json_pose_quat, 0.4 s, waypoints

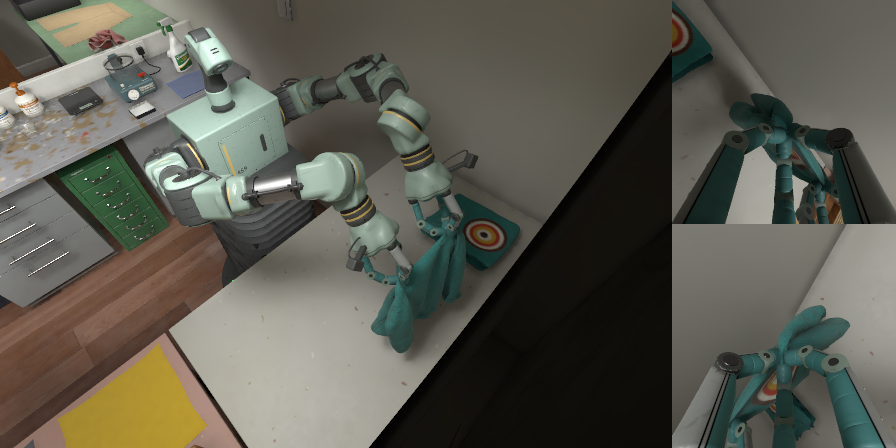R 721 -50 301, 60 8 -79, -80 5 -60, 2, tips 0 -10 143, 7 4 142, -7 4 142. L 723 88 323, 59 -3 -80, 80 -6 59, 0, tips 0 12 144, 4 -3 141, -5 -3 142. Base. Camera 903 -347 901, -48 39 -78, 69 72 -6
{"right": {"position": [0.721, -0.050, 0.301], "rotation": [0.257, -0.662, 0.678, -0.191], "gripper": 0.002, "thumb": [0.000, -0.010, 0.143], "index": [0.007, 0.004, 0.142], "middle": [-0.007, 0.004, 0.142]}, "left": {"position": [0.723, 0.088, 0.323], "rotation": [0.225, 0.695, 0.647, 0.218], "gripper": 0.000, "thumb": [0.000, 0.012, 0.144], "index": [0.004, -0.003, 0.141], "middle": [-0.005, -0.003, 0.142]}, "base": [0.000, 0.000, 0.000]}

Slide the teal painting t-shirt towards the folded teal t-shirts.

{"right": {"position": [0.756, -0.075, 0.297], "rotation": [0.291, -0.661, 0.648, -0.243], "gripper": 0.023, "thumb": [0.000, 0.013, 0.128], "index": [-0.020, -0.011, 0.118], "middle": [0.020, -0.011, 0.118]}, "left": {"position": [0.752, 0.064, 0.322], "rotation": [0.287, 0.666, 0.643, 0.246], "gripper": 0.025, "thumb": [0.000, -0.012, 0.128], "index": [-0.021, 0.012, 0.118], "middle": [0.022, 0.012, 0.117]}}
